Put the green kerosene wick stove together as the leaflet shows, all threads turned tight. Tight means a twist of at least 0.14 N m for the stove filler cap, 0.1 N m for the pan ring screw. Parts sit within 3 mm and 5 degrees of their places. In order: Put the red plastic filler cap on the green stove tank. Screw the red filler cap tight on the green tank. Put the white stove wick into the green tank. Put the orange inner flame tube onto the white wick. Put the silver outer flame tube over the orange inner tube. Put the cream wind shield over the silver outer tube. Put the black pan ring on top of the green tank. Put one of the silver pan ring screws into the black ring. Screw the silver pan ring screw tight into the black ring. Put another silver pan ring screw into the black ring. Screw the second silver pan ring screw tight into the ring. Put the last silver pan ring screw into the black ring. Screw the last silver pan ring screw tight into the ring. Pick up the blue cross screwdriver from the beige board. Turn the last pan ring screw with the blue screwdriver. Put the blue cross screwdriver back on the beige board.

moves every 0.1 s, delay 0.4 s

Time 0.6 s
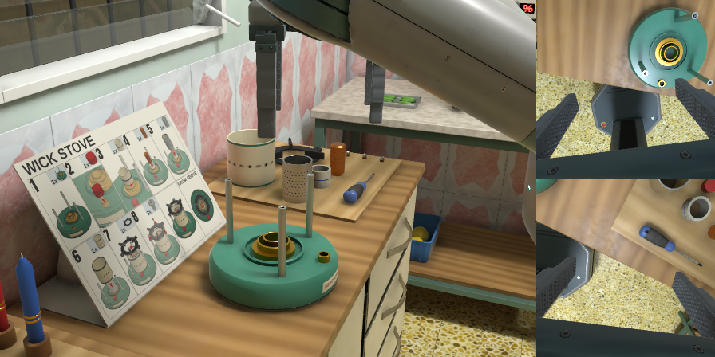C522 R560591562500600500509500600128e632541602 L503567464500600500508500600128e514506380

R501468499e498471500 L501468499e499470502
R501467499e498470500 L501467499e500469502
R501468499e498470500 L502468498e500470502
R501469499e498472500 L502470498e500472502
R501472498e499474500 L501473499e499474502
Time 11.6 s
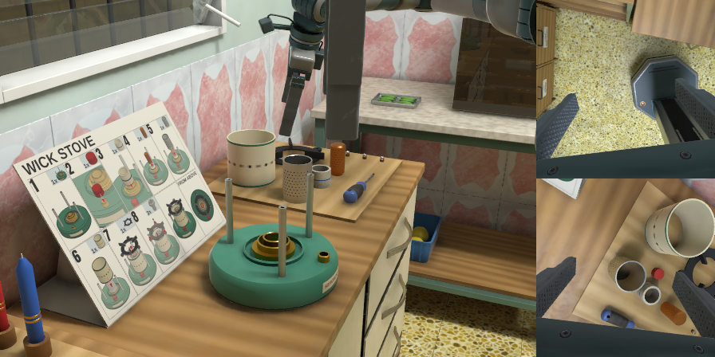C522 R515597569485597521515481597128e596532602 L517540377500600500508500600128e544495300

R511489490490514495500
R510490490492513496500
R509491491493510496500
R507492492494509497500
R506493494495507497500
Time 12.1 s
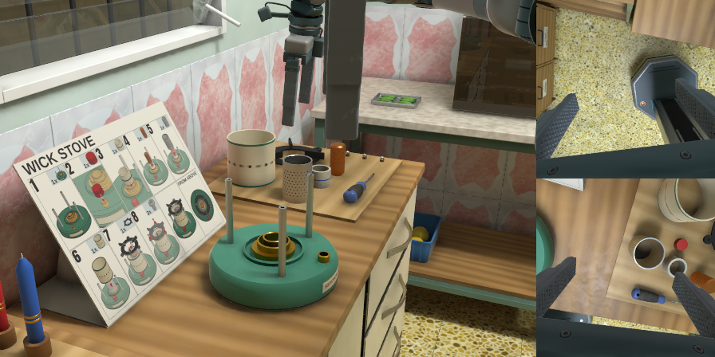C522 R520594565495599509534493594128e597530602 L517540377500600500508500600128e544495300

R505494495496505498500
hold
hold
R502498499499501500500
hold
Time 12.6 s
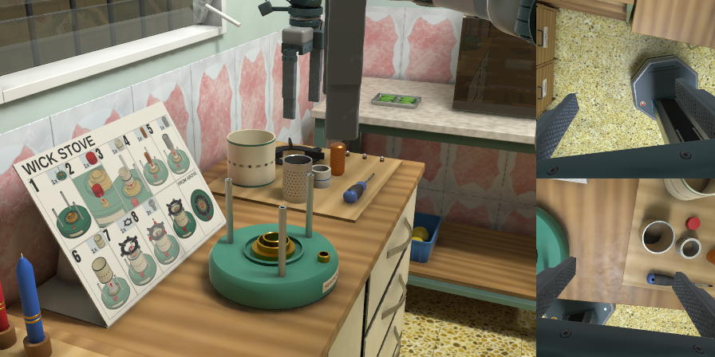C522 R522591562499600501545499589128e597529602 L517540377500600500508500600128e544495300

hold
R501499499
hold
hold
hold
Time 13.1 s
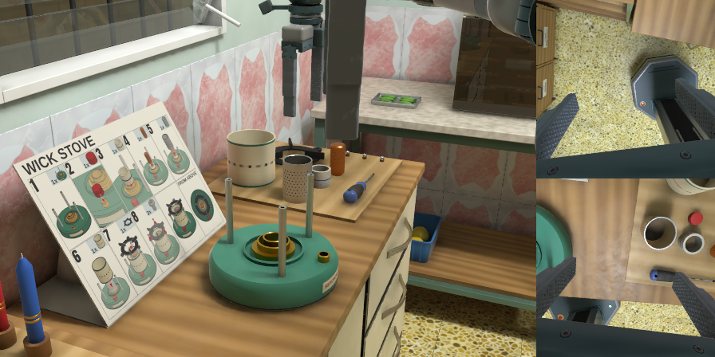C522 R523591562500600500546500589128e598529602 L517540377500600500508500600128e544495300

hold
R502498498
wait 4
B498495500
B493485501
B488472501
R504500504500500500500 B483460501
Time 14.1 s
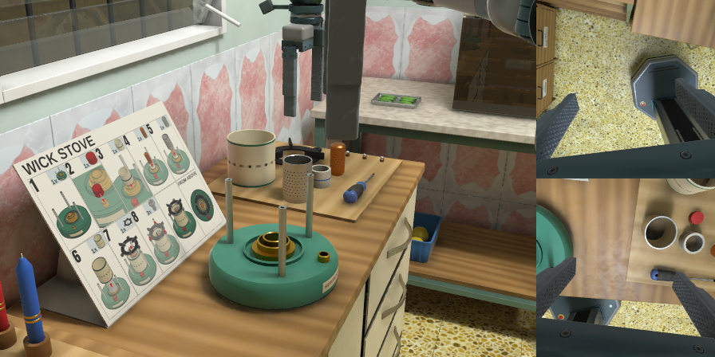C522 R523591561500600500546500589128e598529602 L517540377500600500508500600128e544495300

B478449501
B475442502
B474439503
B474440502
B475443502
